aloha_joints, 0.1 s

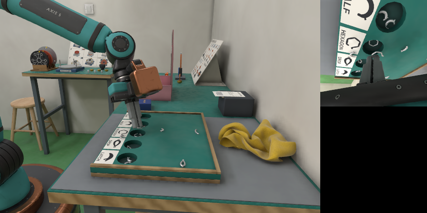R joints -22 -8 124 -29 53 73, 583 114 57, 37 -27 -89, 58 81 0, 2. Camera 870 -389 303, -37 87 -32, 92 40 1
[-0.377, -0.148, 2.165, -0.506, 0.921, 1.269, 0.02]

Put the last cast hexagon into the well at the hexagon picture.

[-0.388, -0.153, 2.196, -0.507, 0.895, 1.285, 0.05]
